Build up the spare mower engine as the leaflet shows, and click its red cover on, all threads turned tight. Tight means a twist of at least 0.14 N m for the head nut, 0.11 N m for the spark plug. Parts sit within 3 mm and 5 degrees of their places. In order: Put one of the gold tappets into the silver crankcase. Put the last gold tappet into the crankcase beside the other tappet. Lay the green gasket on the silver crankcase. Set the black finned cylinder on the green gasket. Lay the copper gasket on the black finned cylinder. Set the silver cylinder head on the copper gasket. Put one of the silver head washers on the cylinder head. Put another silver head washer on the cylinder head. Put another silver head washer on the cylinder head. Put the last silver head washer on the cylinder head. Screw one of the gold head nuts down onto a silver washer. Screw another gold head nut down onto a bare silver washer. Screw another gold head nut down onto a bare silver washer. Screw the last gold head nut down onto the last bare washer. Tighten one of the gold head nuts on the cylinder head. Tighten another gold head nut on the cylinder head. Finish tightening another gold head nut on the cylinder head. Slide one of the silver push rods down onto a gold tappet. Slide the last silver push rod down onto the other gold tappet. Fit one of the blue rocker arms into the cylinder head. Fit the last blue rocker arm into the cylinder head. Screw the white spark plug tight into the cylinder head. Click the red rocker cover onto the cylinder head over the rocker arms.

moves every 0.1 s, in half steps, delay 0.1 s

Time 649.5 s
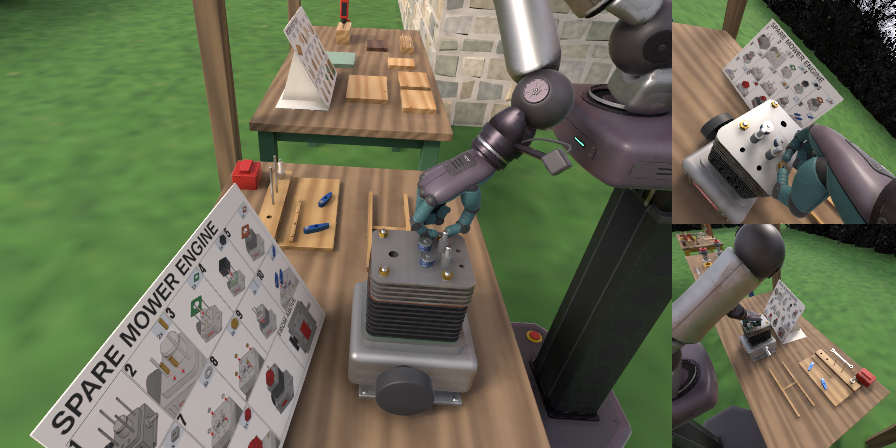C536 R542601390500600499402500483001t518535606i519559608m506544574r490540566l478539559e558490463

R504500501500602500500t500501498i500496497m500500499r500500499l500501499
R504500501500624500500t501506496i501493495m500500497r500500497l501500497
R507500500500632500500t501509495i501492495e468544407
R507500500502634501500i502492496m500500497r500500497l501500497
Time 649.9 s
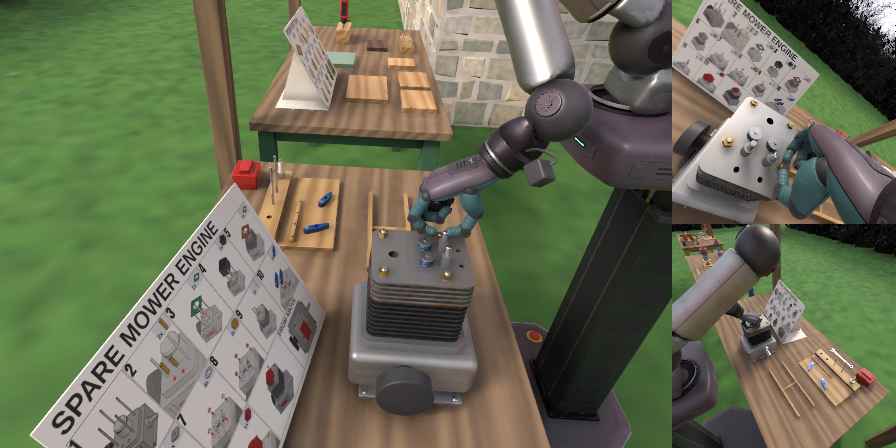C536 R542601390500600499404500527002t517534606i518559607m506544573r490541565l479539559e554494452

R506500499503612500500i502491496m500500497r500500497l501500497
R506498499503572500500m500500497
Rt501510496m500500497r500500497l500500498
R503500500500514500500m500500497r500500497l500500498
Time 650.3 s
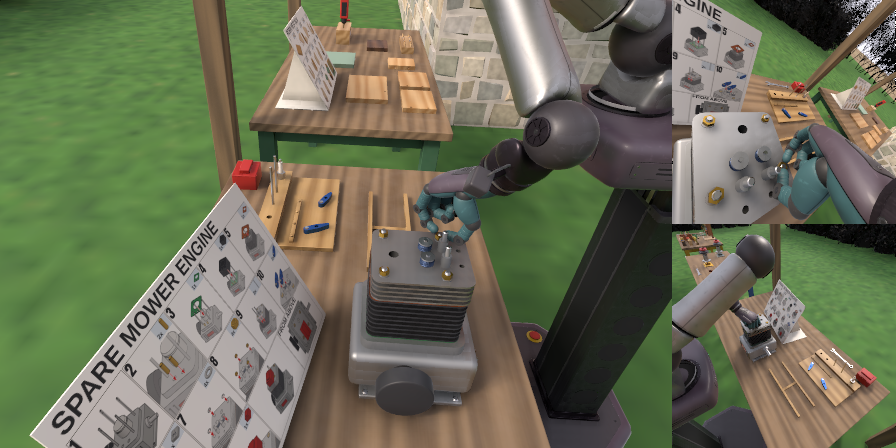C536 R542601390499600500439500579002t517534606i519559608m506544569r490540561l479539555e551500441

R503500500
Rt501509495m500500497r500501497l500501498
hold
R502500501500492500500t501507496i501493496r500501499
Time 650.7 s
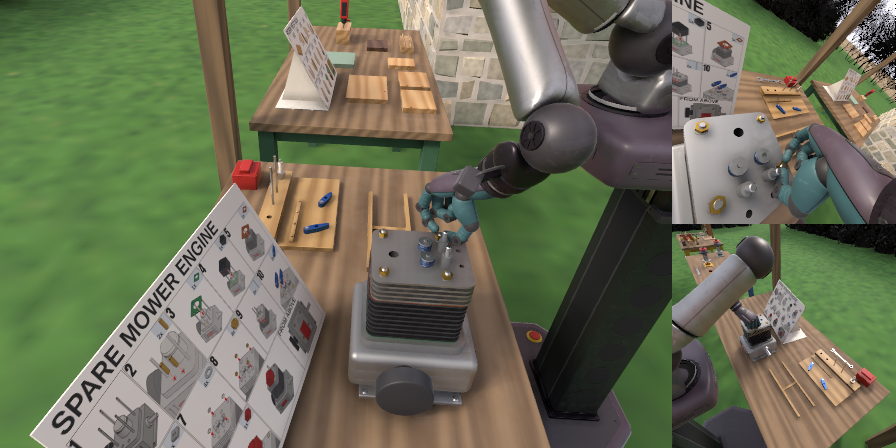C536 R543601390499600500444499583001t518535606i519559608m506544566r491540558l479539553e551500440

R502500501500456500500t500502499i500497499m500500501r500499501l500499501
R500500503500416500500t500499500i500501500l500499501e512476542
R500500503500382500500t500498500i500502500
R500500503500368500500m500500501
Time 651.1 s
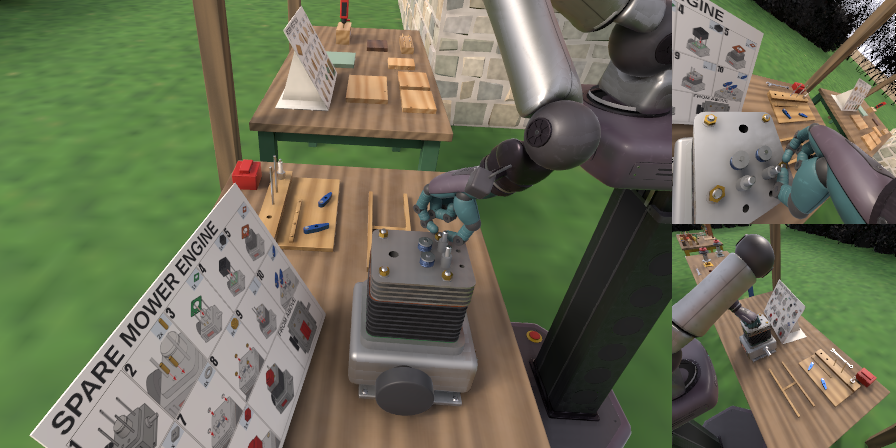C536 R542601390499600500435499576001t518535606i519559608m506544565r491540558l479539552e551499442

R500498503500362500500
R502498504500368500500i500501500m500500503r500500502l501500502e537466611
R504498505499404502500r500500503
R504498505499444502500r500500502
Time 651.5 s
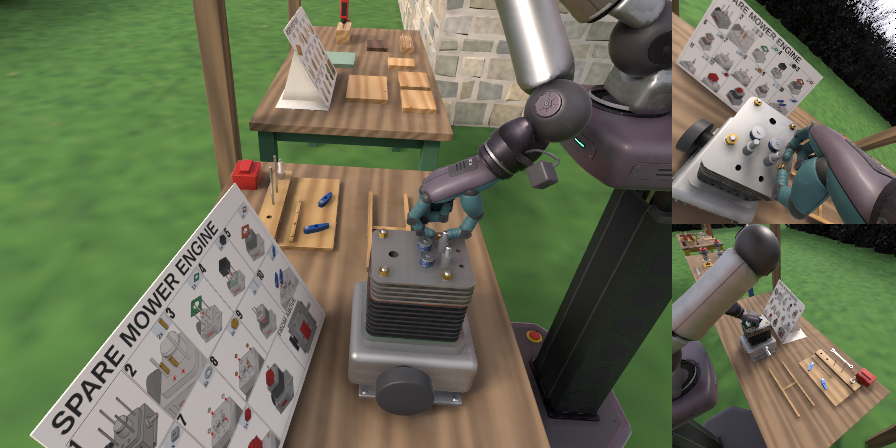C536 R542601390500600500400500506004t518533606i519561608m506544567r491540559l479539553e556492456

Rm500500502r500500502l500500502
R502498501i499500500m500499504r500500502l500500503
hold
Rm500500503r499500502l500500503
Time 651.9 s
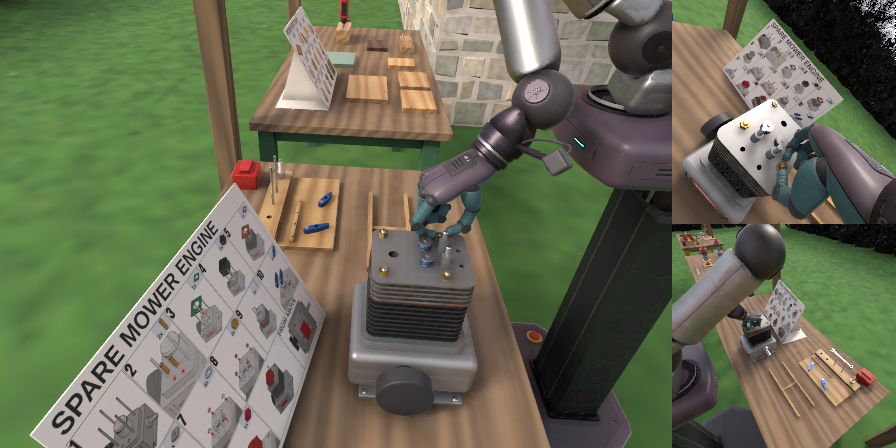C536 R542601390500600500402500482004t518533606i519562608m506544570r491540562l479539556e558491463

R502498501500502500500t500505500i501495500m500500502r499500504l500500503
R502498501500506500500i501495500l500500502
R502498501500508500500i501494499m500500501
R502498501t500499499i500498498
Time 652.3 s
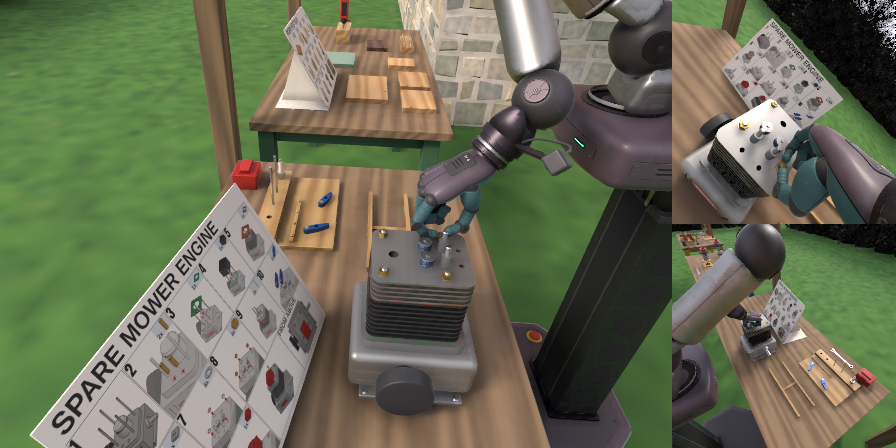C536 R542601390500600500401500483001t518535607i519560609m506543574r490540566l479539560e558491463

R502498501500526500500t500502498i500495497m500500499r500501498l500500498
R502500501500564500500m500500497r500500497
R504498501500600500500t501504498i501495497l501500497e468528417
R506500499500622500500t501506497i501494497m500500497r500500497
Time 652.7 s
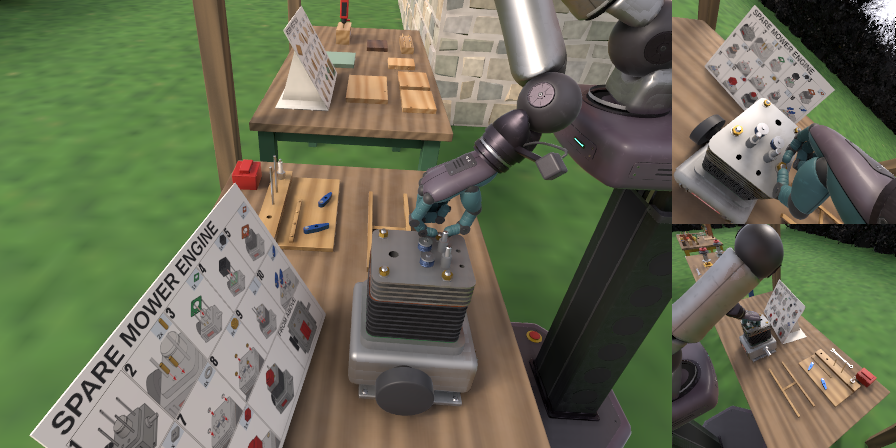C536 R542601390500600500400500503001t517534606i518558608m507543572r490540564l478539558e557491460

R506500499500630500500t501507497m500500497r500500497l501501497
R506500499502634501500i501493497m500500497
R506498499502612501500t501508496m500500497r500501497l500501498e477544435
R506498499502574501500
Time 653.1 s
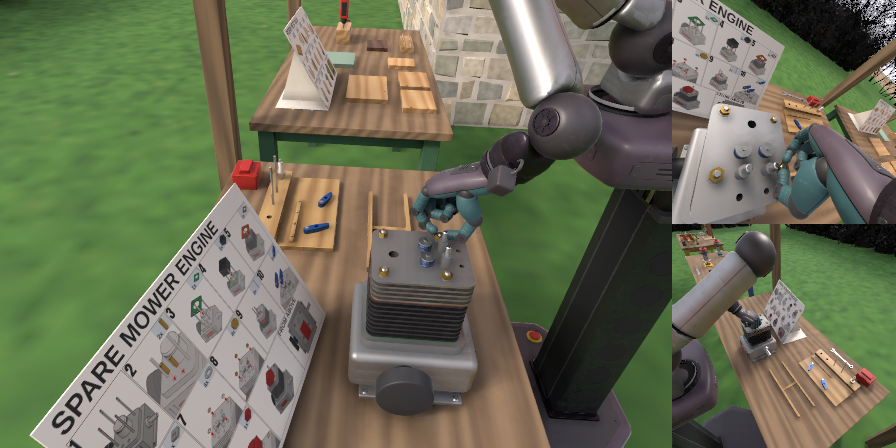C536 R542601390500600499426500567001t517534606i518558608m507543568r490540561l479540555e552497445

Rt502509495i502491495m500500497r500501498l500501498
hold
Rt501509495m500501498r500501498l500501498
hold
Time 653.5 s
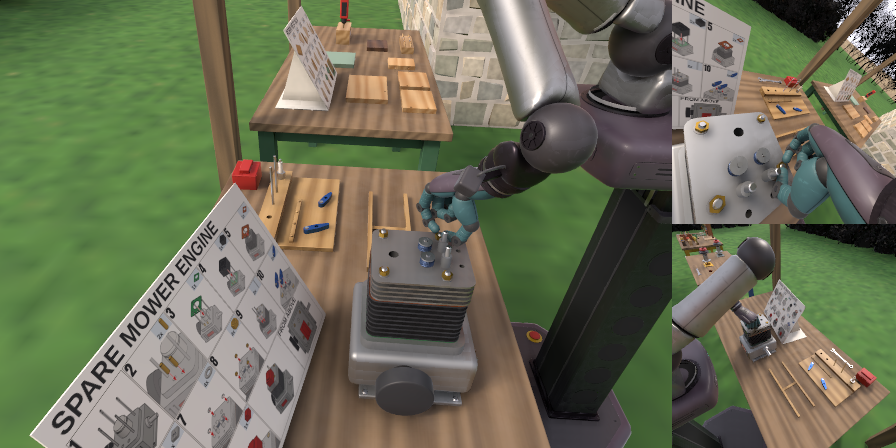C536 R543601390499600500443499582001t518535606i518558608m507543565r490541559l478541553e550501441

R501500498500494500500t500507497i501493496m500501499
R500500500500458500500t500502499i500497499m500499500r500500501
R499500502498416499500t500499500i500501500m500499501r500499501l500500501
R499500502498382499500t500497500i500502500
R500498503500366500500e527458587
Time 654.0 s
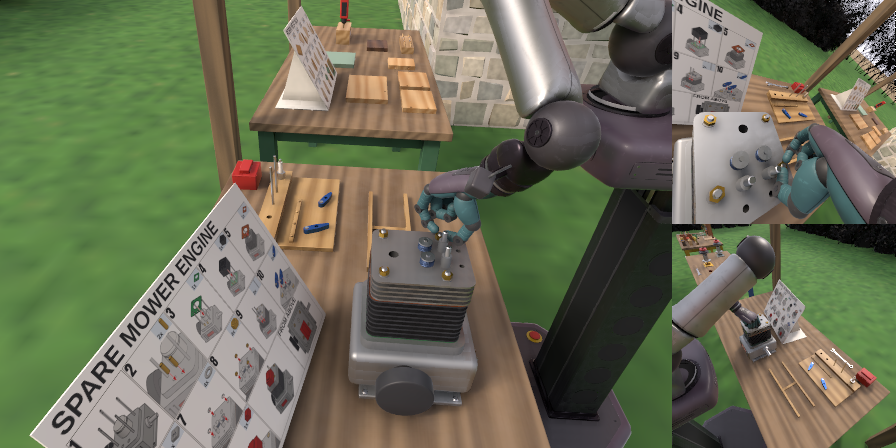C536 R542601390499600500430500571001t518535606i518559608m507543565r490541558l478541552e551499443

R502498504500362500500
R502498504499368502500i500502500l501499500
R504498505499402502500m500500504r500500502l500500502
Ri500501499m500500506l501498503e519490553
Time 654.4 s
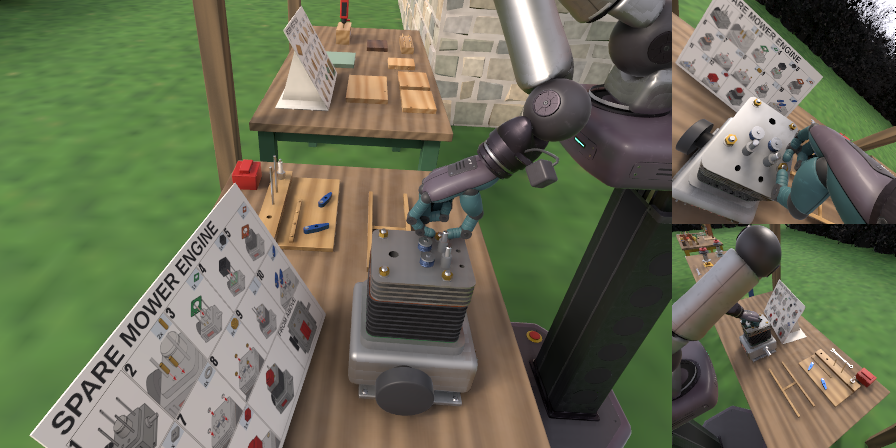C536 R542601390500600500400500506004t518533606i518561608m507543565r490541559l478541553e556493457

Ri500500499m500500506r500501504l501498503
Rm500500505r500500504l501499503
R502498501500498500500l500500504
R502498501t499500500l500500503
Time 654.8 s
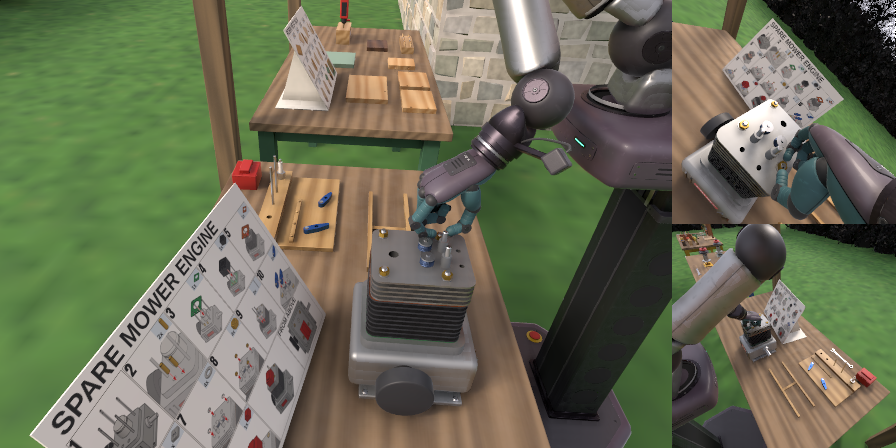C536 R542601390500600500402500482005t518532606i518562608m507543572r490541562l479539556e558491464

Rr500500502
hold
R502498501500502500500t500505500i500495500m500501501
R502498501500506500500
R502498501500530500500
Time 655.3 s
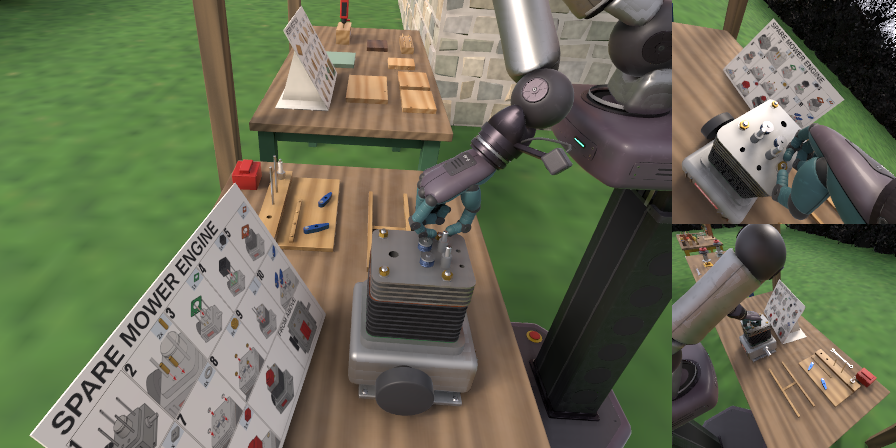C536 R542601390500600500402500482004t517533606i518561608m507543574r490541565l479539559e558491464

R503500502500568500500t500498500i500499500e475518441
R504500501500602500500t501502498i501496498m500500499r500500499l500500499
R506500499500624500500t501506496i501493496m500500497r500500497l500500497
R506500499502632501500t502509495i502492495l501500497e466548403
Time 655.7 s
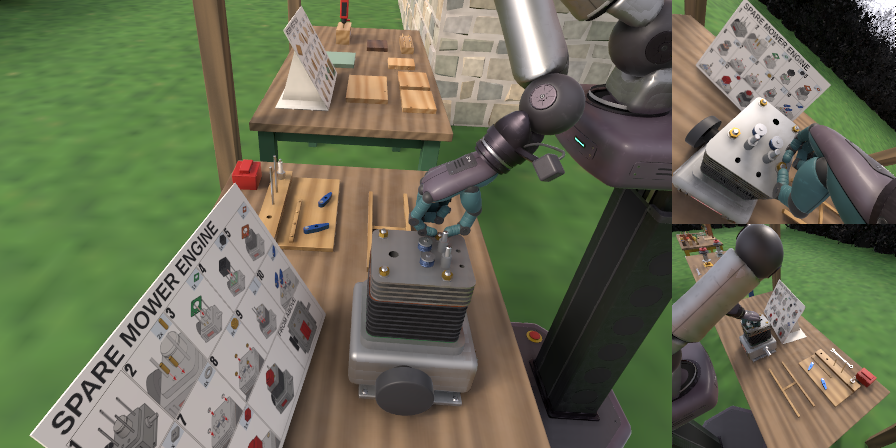C536 R542601390500600499401500510002t517534606i518559608m507544574r490541565l479539559e556493457

R506500499502634501500m500500497r500500497
R506498499502612501500t502510495i502491495m500500497r500500497l501501498
R506498499502574501500m500500497l500500498
Rm500500497r500500497l500500498
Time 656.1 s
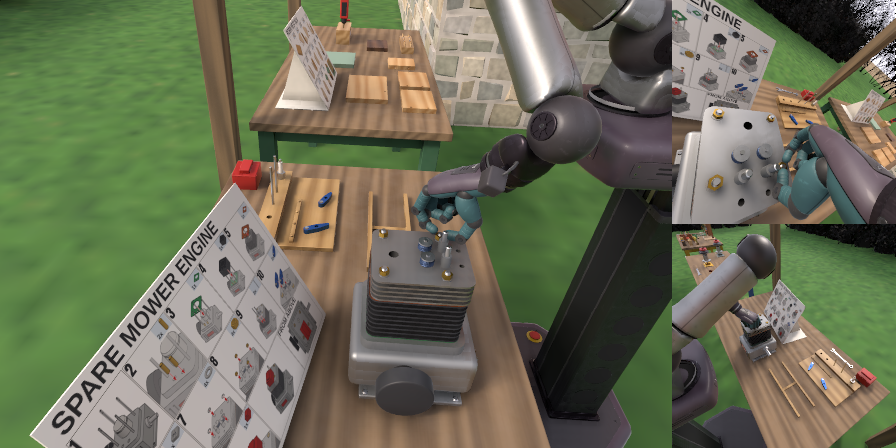C536 R542601390499600499431500572002t517534606i519559608m507544570r490541562l479539556e551500443

Rm500500497l500500498
Rm500500497r500501497l500501498
hold
R501500498500492500500t500507496i501493496m500500498
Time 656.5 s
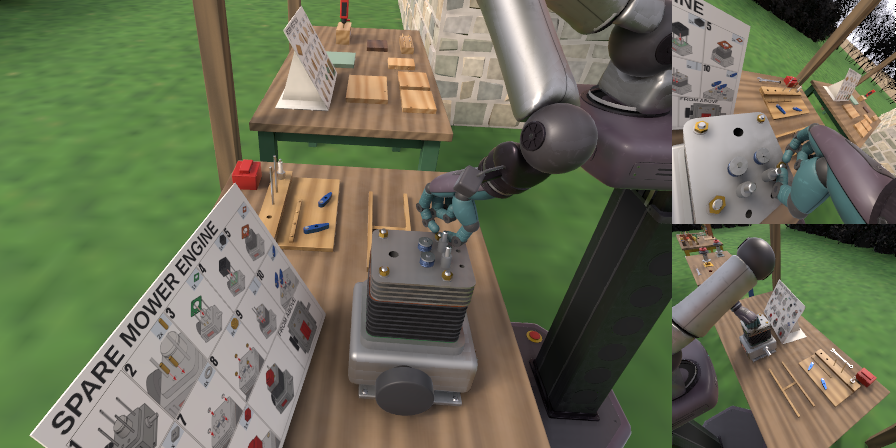C536 R543601390499600500444499583001t518535606i519559608m507544567r490541559l479540553e550501441

R500500500498456499500t500502499i500497499m500500501r500499501
R499500502498416499500t500499500i500501500l500499501
R499498502498384499500t500497500i500502500e521464568
R500498503500368500500
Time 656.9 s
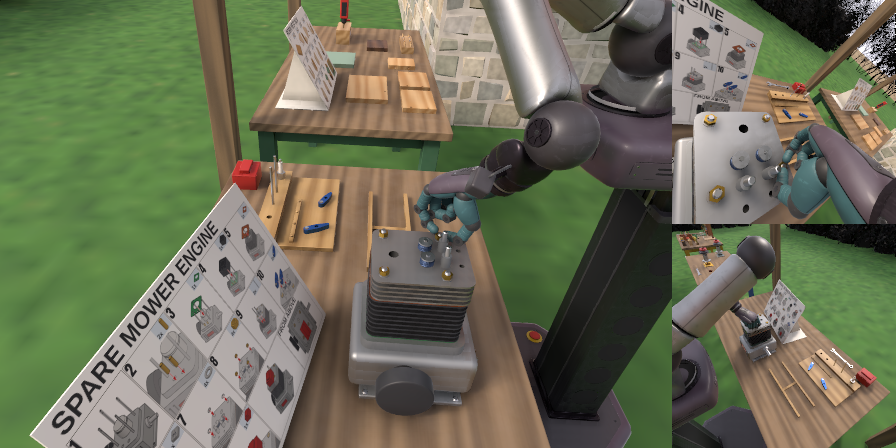C536 R542601390499600500435500576001t518535606i518559608m507544566r491541558l479540553e551499443

R502498504502362501500t500499500
R502498504502368501500i500501500m500500503r500500502l500500502e536466609
R505498503500402503500m500500505r500500504
R505498503499444502500m500500505
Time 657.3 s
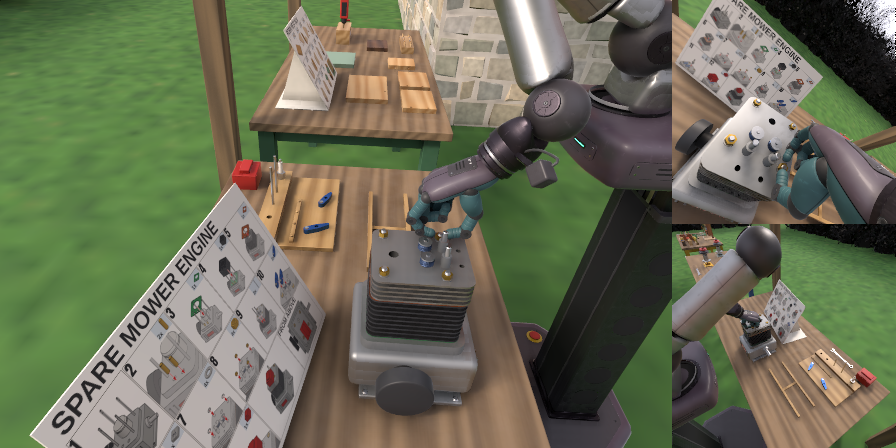C536 R542601390500600500400500506004t518533606i518561608m507544567r491540559l478539554e556493457

Rm500500504r499501503l500500502
Rr500500502
Rr500500502
Rm499500501r500500502l501500502
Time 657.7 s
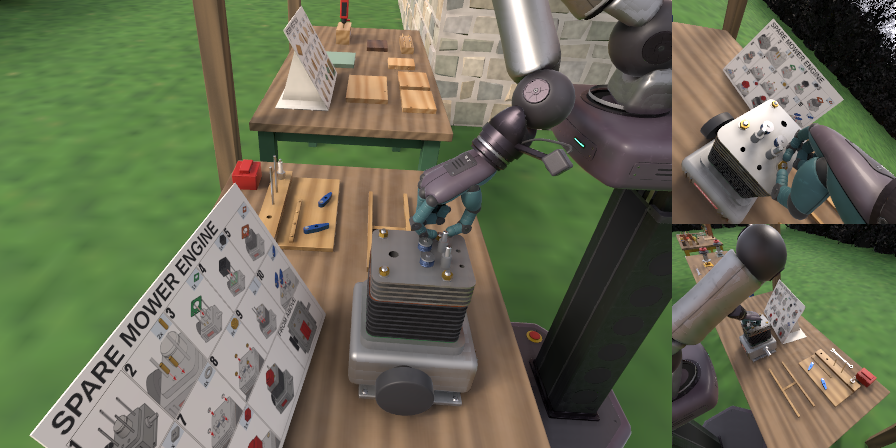C536 R542601390500600500402500482004t518533606i518561608m507544573r490541563l478539557e558492464

R502498501500502500500t499505501i500495500r500500502l501500503
R502498501500506500500
R502498501500530500500t499504500i500495500
R503500502500568500500t500499499i500498498
R503500502500602500500t501503497i501494496m500500499r500500499l500500499e466530413
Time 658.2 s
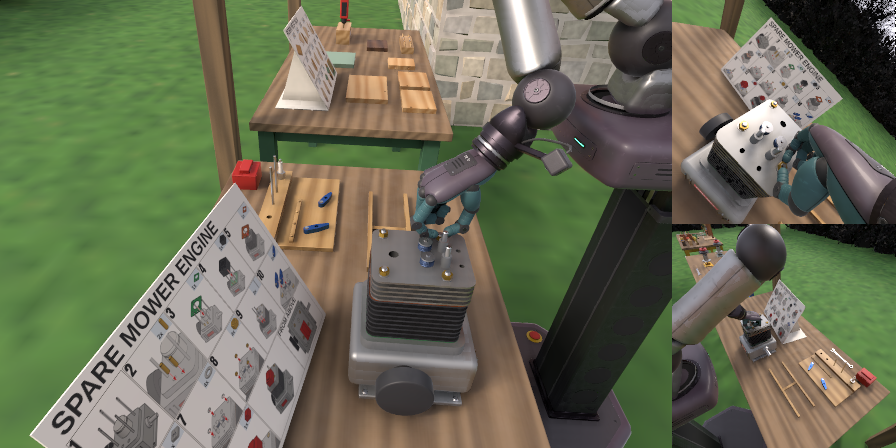C536 R542601390500600500401500483001t517536607i518559609m506544574r490540566l479539559e558492463

R504500501500624500500t502507495i502491494m500500497r500500497l500500497
R506500499500632500500t502509495i502491495
R506500499502634501500i502491495m500500497r500500497l501500497
R507498497502612501500t501510495m500500497r500500497l501501498e479542436
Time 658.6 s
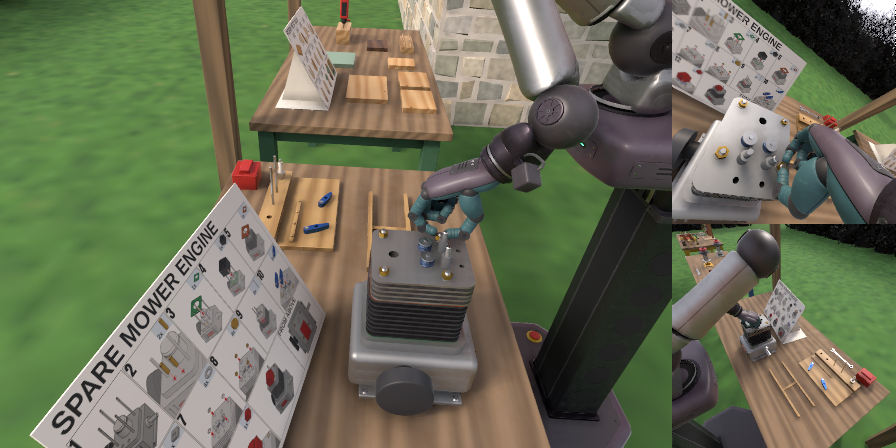C536 R542601390500600499411500545001t518534606i519558608m506544571r490540563l479539557e553496449

R504498498503572500500m500500497l501501498
Rm500500497r500500497l500500498
R503498500500512500500
Rm500500497r500500497l500500498
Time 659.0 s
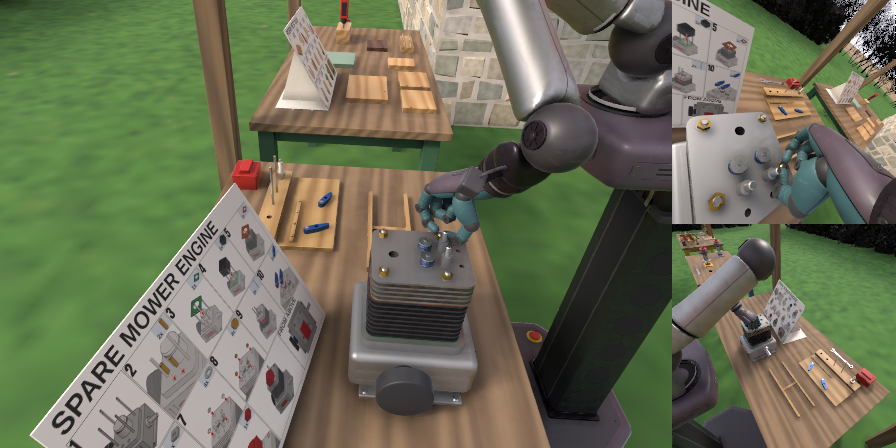C536 R542601390499600501442499581001t518535606i519559608m506544568r491540560l479540555e550501441

hold
Rm501500497r499501498l500501498
R500500500500494500500t501507496i501493496
R500500500498458499500t500502499i500497499m500500501r500500501l500500501
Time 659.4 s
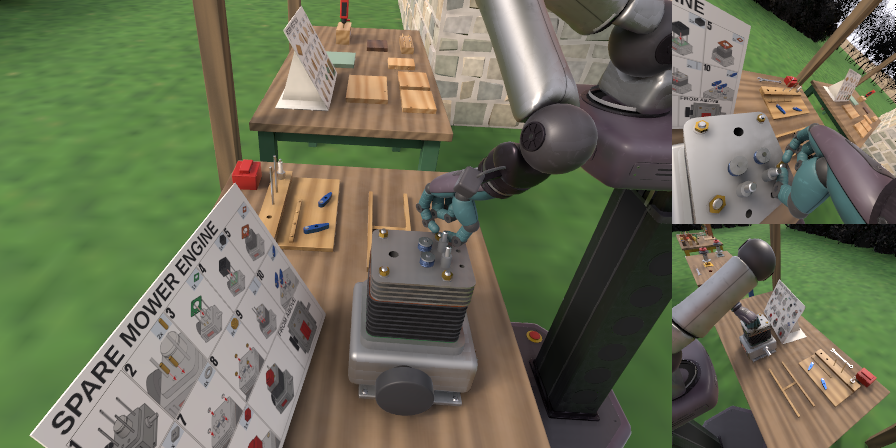C536 R543601390499600501443499582001t518535606i519559608m506544565r490540558l479540552e550502441

R499500502498416499500t500499500i500501500
R499498502498382499500t500497500i500502500
R500498503500368500500e527460587
R502498504499362502500
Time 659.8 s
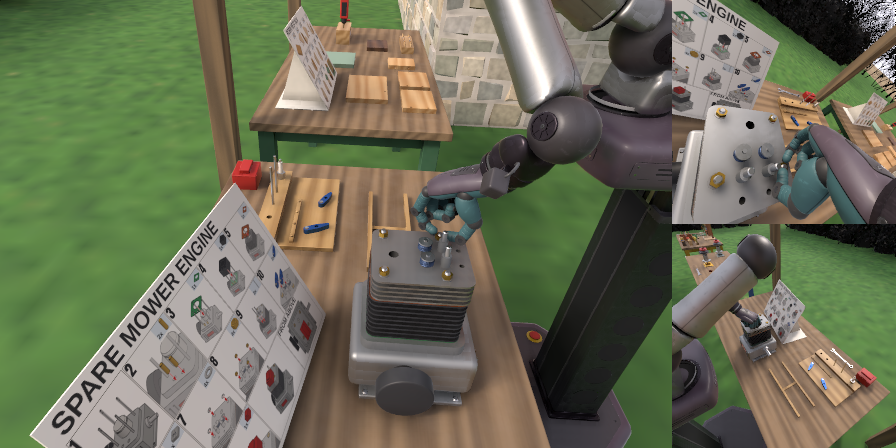C536 R542601390500600500419500558002t518534606i519560608m506544565r490540559l479540553e552498446

R502498504499368502500i500502500
R505498503499402502500i500501500m500500504r500500502l500500502
R505498503m500500506r500498503
Rm500500506r500500505
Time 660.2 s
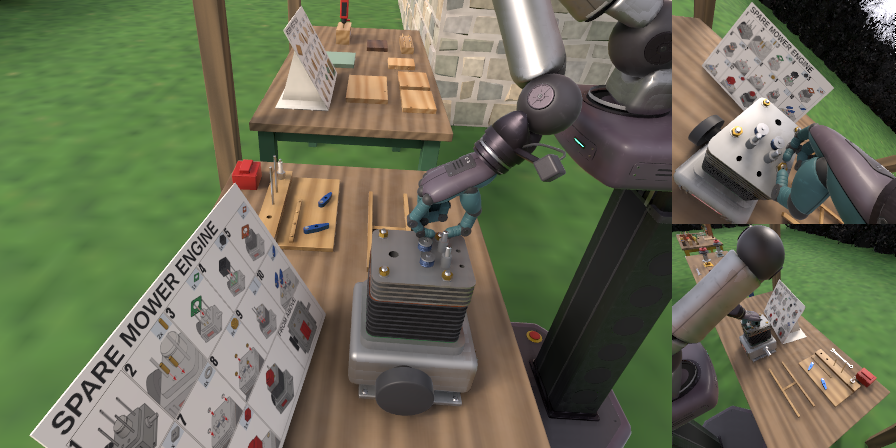C536 R542601390500600500400500492005t518532606i519562608m506544566r491540559l479540554e557492461

R502498501m500500505l500500502
R502498501500498500500r500501503
Ri499500500l500500502
Rr500500502l500500502
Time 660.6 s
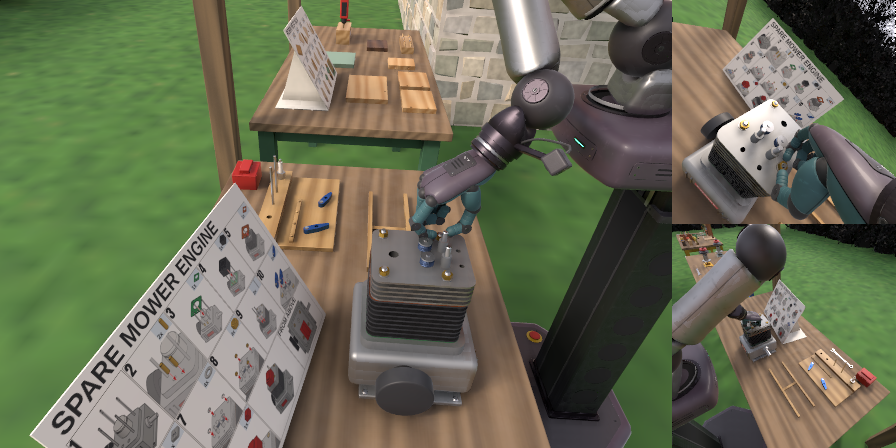C536 R542601390500600500402500482005t518532606i519562608m506543573r491540564l478540556e558491464

Rl501499503
R500498503499502502500t500505501i501494500
R500498503499506502500
R502498501500530500500e484512477
R504500501500568500500t500498499i500498498
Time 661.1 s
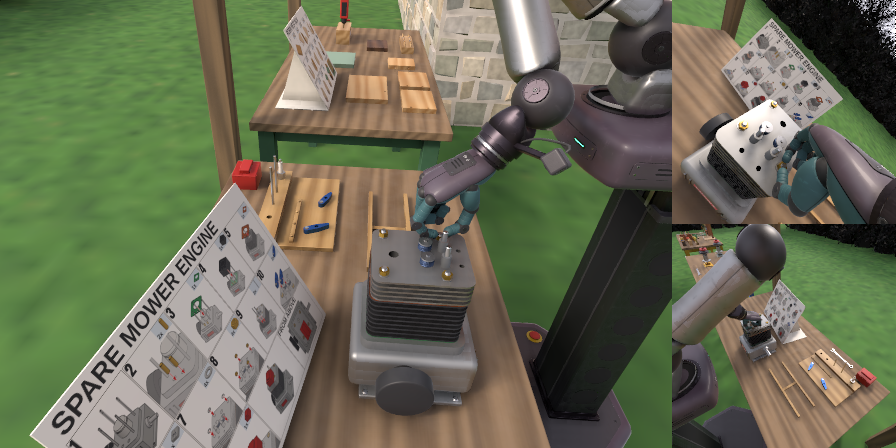C536 R542601390500600499401499484001t518535607i518559609m506543574r491540566l479539560e558491464

R504502501500602500500t500502497i501495496m500500499r499500499l500500499
R506502499500622500500i501495497m500500497r499500497l500500498e464540401
R507500500502630501500t501504498r500500497l500500497
R508498499503634500500t501505498m500500497r500500497
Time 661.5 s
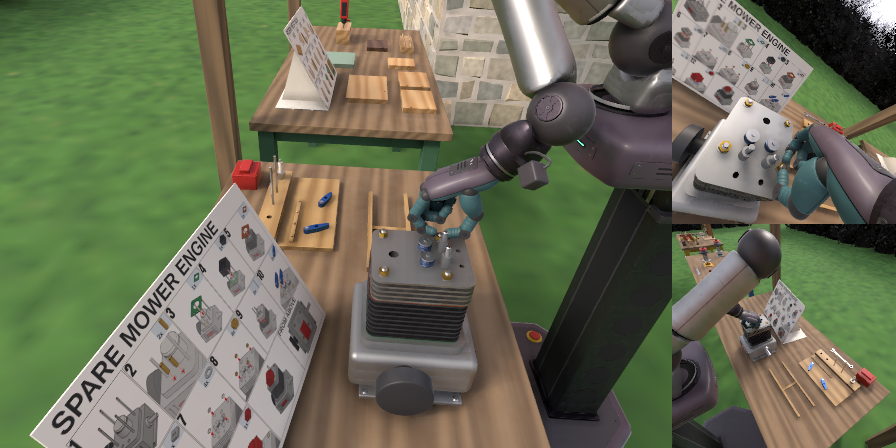C536 R542601390500600499407500536002t517534606i519558608m506544572r490540564l479539558e554495453

R507498497503612500500t501506497i501494497m500500497r500500497l500500498
R506498499501574498500t501507497i501493497m500500497l500500498
R506498499500536500500
Rt501508496i501492496m500500497r500501498l501501498
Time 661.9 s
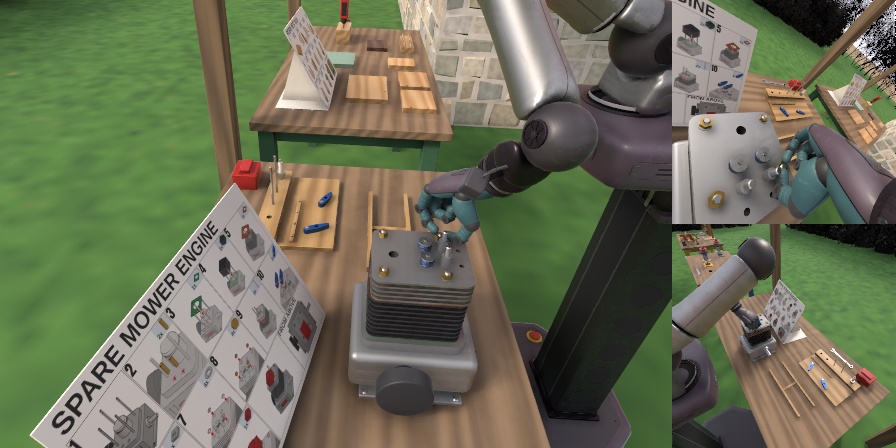C536 R542601390500600500441500581001t518534606i519558608m506544568r490540561l479539555e550501442

R503500500i501491495r500501498l501501498
Rt501508496i502490495m500500497r500501498l501501498
R502500501500494500500t501506497i502492496l500500499
R502500501500458500500t500502499i500497499m500500501r500500501l500500501e502492521
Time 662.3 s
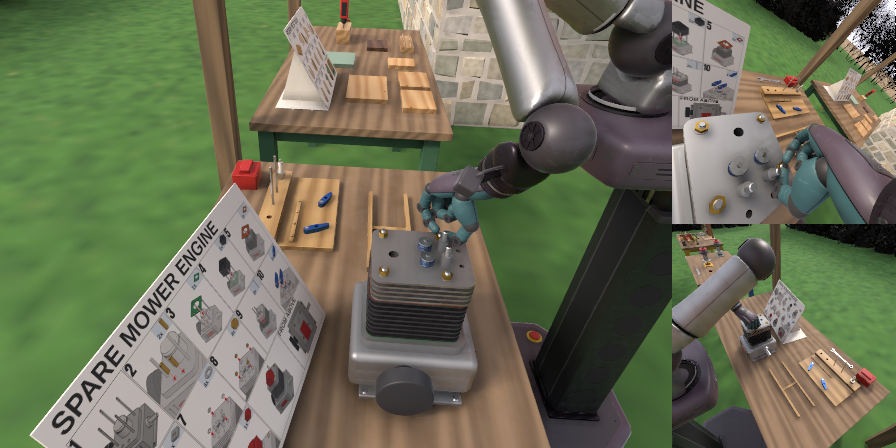C536 R543601390499600500443499582001t518535606i518558609m506544565r490541559l479540553e550501441

R499500502500416500500t500499500i500501500
R499500502500382500500t500497500i499503500
R499500502500366500500e527460587
R502498504500362500500
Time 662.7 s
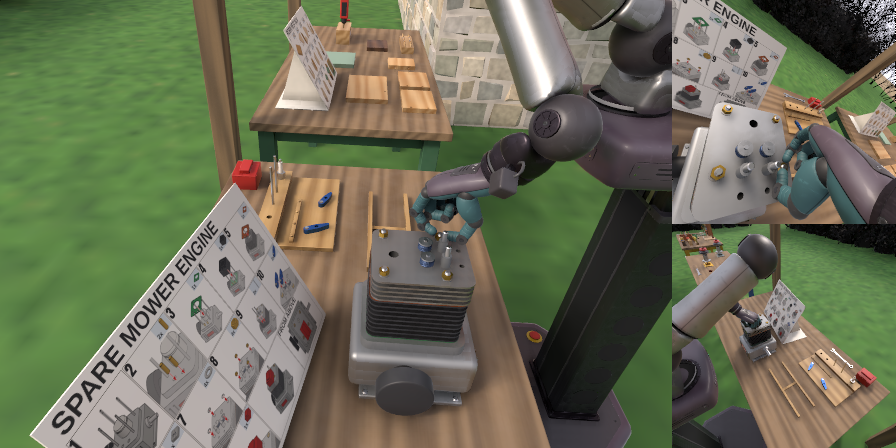C536 R542602390500600500414500551003t518533606i518560609m506544566r490540560l479540554e551498446

R502498504500368500500t500501500m500500503r500500502l500499501
R505496503499402502500t500501500l500500502
Rm500500503l500500502
R504498501499476502500i500500499m500500502r500500502l500500502
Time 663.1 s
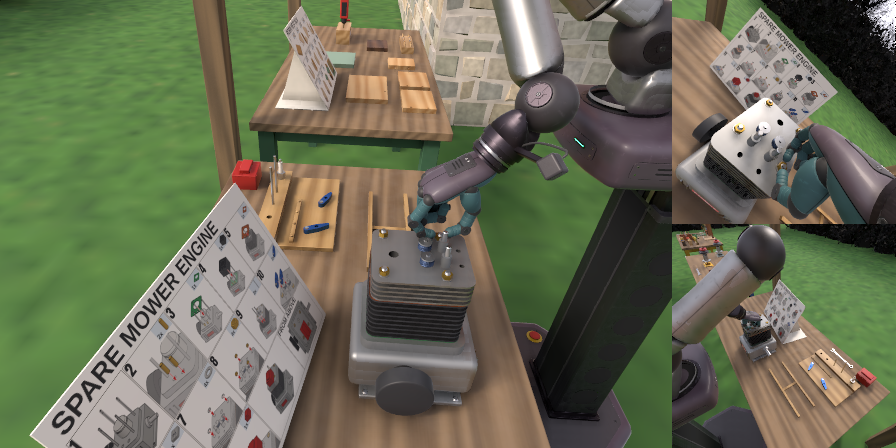C536 R542601390500600500400500492004t518533606i518561609m506543569r490540562l478540555e557492461

Rm500500502r500500502
Rt499500500m500500502r500500502l500500502
Rm500500502r500500502
R500498503500502500500t500504500i501495500m500500503r500500502l501499502e497506505
R500498503500506500500t500504500
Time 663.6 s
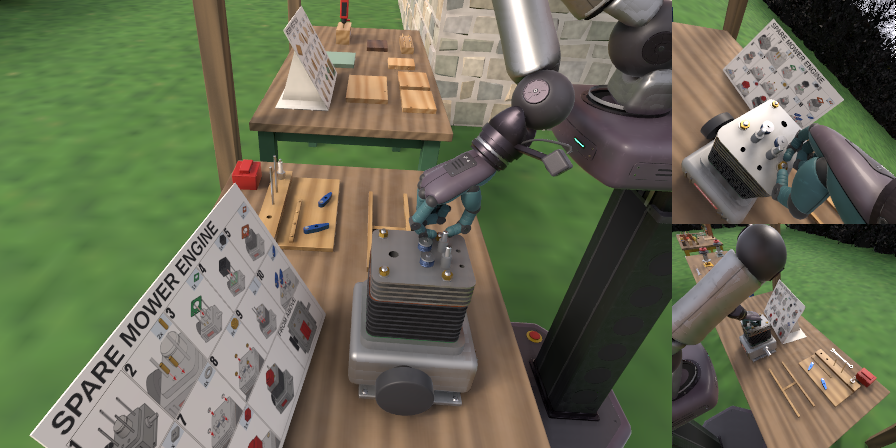C536 R542601390499600500402499482004t518533606i518562608m506543572r490540564l478540558e558492464

R502498501500530500500i501495500
R503500502498568499500t500498500i500499499
R504500501500602500500t500502498i500496497m500500499r500500499l500500499e466530413
R506500499500622500500t501506496i501493496m500500497r500500497l500500497
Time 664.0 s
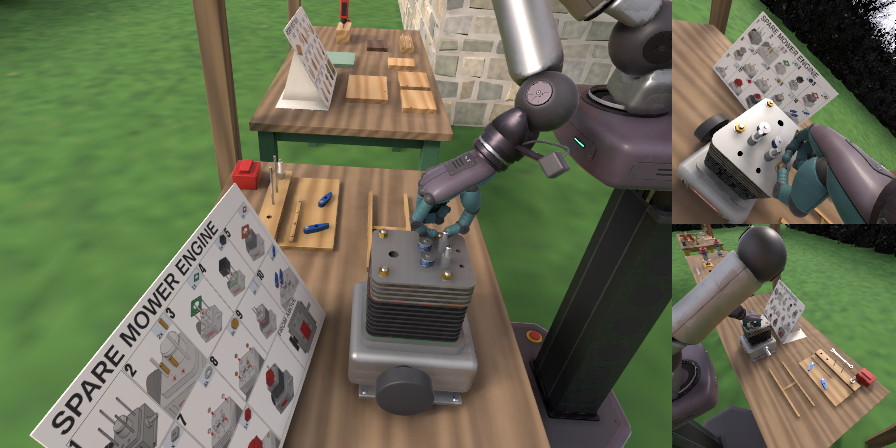C536 R542601390500600500400500495001t517535607i519559609m506543574r490540566l479539560e556493461

R507500500502632501500t502509495i502492495l501500497
R507500497502634501500i502492496m500500497r500500497
R507498497502612501500t501510495i501491496m500500497r500500497l501501497e477542435
R504498498500572500500m500500497
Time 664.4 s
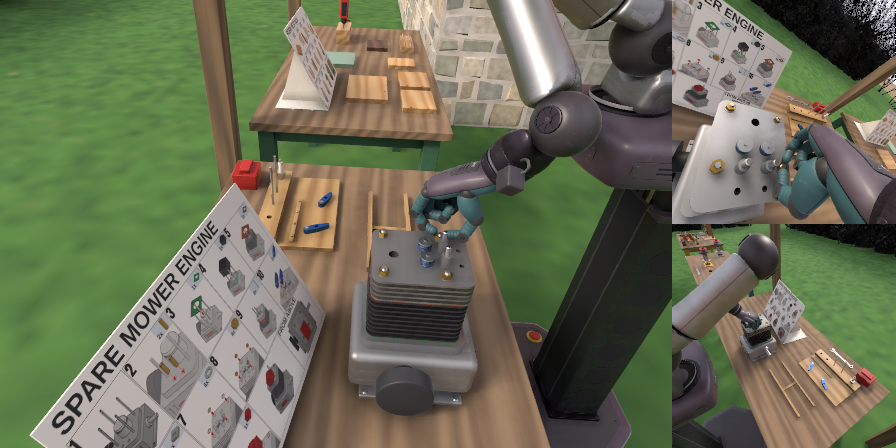C536 R542601390499600499420500560001t518534606i519558608m506543571r490540563l479539557e551499446

R504498498500536500500m500500497r500500497
Rm500500497r500500497l500500498
hold
Ri502490495m500500497r499501498l500500498
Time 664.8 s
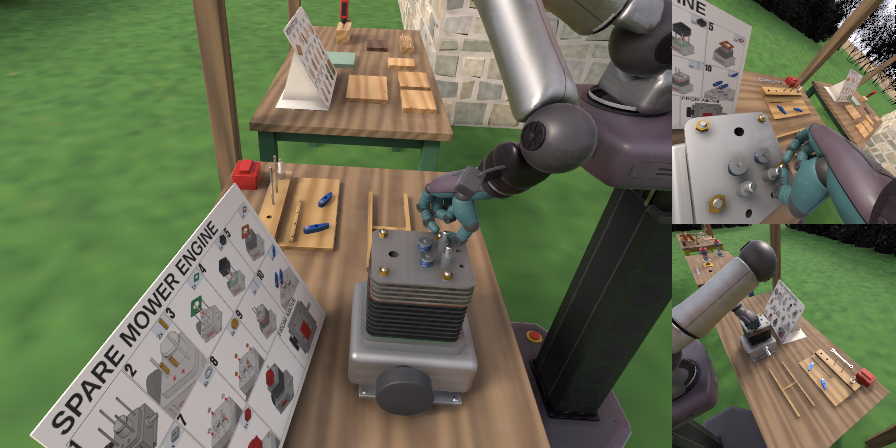C536 R543601390499600500443499582001t518535606i518559608m506543567r491540559l479540554e550502442

R502500501500492500500t501507497i502493496
R502500501500458500500t500502499i500497499m500500501r500500501l500500501
R499500502500416500500t500499500i500501500
R499500502500382500500t499497500i499502500
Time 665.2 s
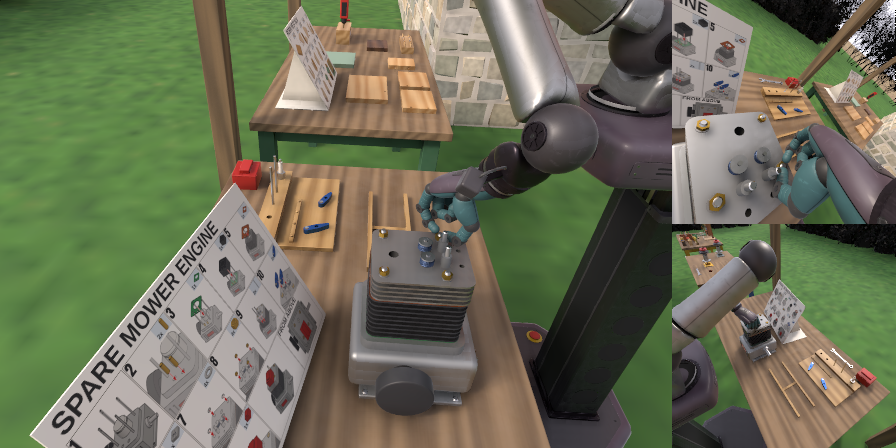C536 R543601390499600500439499579001t518535606i519559608m507543565r490541558l479540552e550502442

R500500503500366500500t500497500e527460590
R502498504500362500500
R502496504500368500500t501500500i500502500m500500502r500500502l500500502
R502496504500402500500t500501500m500500503
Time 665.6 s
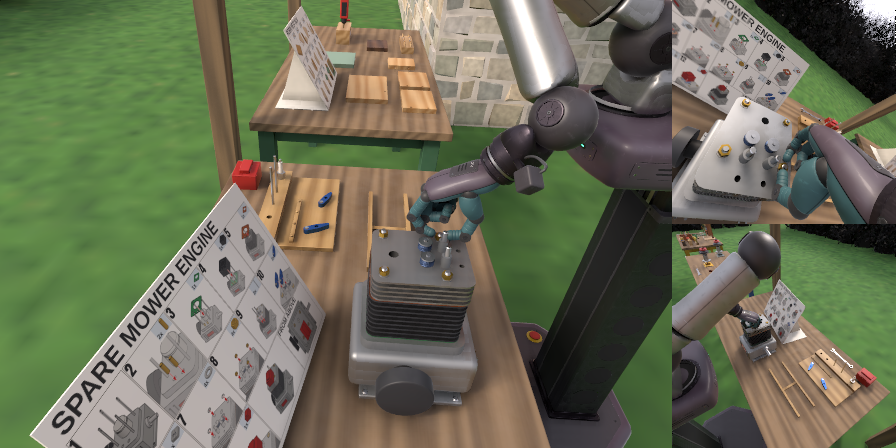C536 R542602390500600500406500533004t518533606i518561608m506543566r491540559l479540554e554496454

Ri500501499m500500505r500500503l501499503
R503498502t499500500m500500505r499501503l501499503
Rm500500504r499501503
Ri500499500r500500502l500500502
